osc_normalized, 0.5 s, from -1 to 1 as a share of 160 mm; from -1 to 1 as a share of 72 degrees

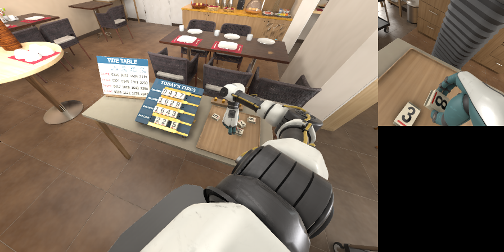R 243 -557 76, -12 -25 -96, -47 87 -17, 35, tips 15 22 124, 24 72 125, 6 71 125, -10 42 56, -22 41 51. Base. Head -40 50. Camera 63 -56 674, 47 -41 -78, -64 -77 2

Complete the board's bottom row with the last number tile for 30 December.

[0.487, 0.651, 0.087, -0.279, -0.259, -0.258, 0.59, 0.000, 0.000, 0.000, 0.000, 0.000, 0.000, 0.000, 0.000, 0.000, 0.000, 0.000, 0.000, 0.000, 0.000, 0.000, 0.000, 0.000, 0.000, 0.000, 0.000]
